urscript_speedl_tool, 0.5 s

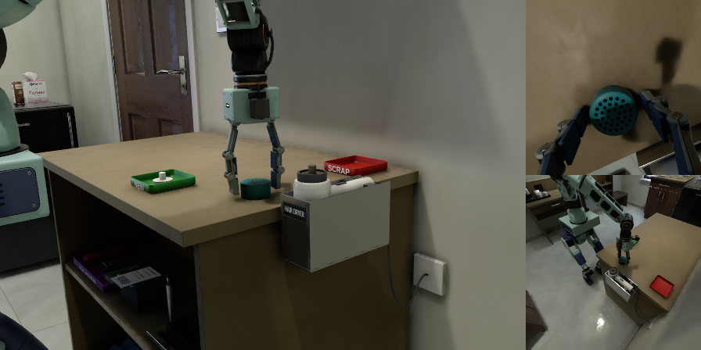R -24 241 970, 0 100 -1, 92 0 39, 76. Base. Camera 271, -1 23 97, 100 4 0

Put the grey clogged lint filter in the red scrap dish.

speedl(in_tool([-0.035, 0.016, -0.139, -0.03, 0.17, 0.93]), a=5)
rq_move(181)
set_base([0.000, 0.000, 0.000])
